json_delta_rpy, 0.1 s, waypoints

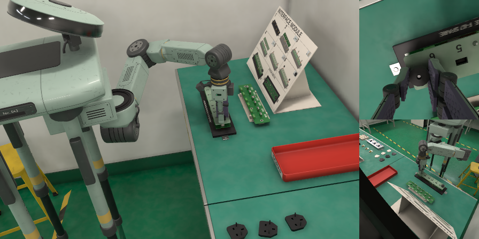R 594 50 71, 0 0 -100, 44 90 0, 25. Base. Camera 253 -1074 939, 13 79 -59, 96 -24 -11

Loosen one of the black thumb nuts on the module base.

{"arm": {"position": {"x": 1.1, "y": -0.1, "z": 0.0}, "rotation": {"roll": 0.0, "pitch": 0.0, "yaw": 40.0}, "grip": 0.13}, "base": {"forward": 0.2, "left": 0.0, "turn_left": 0.0}}
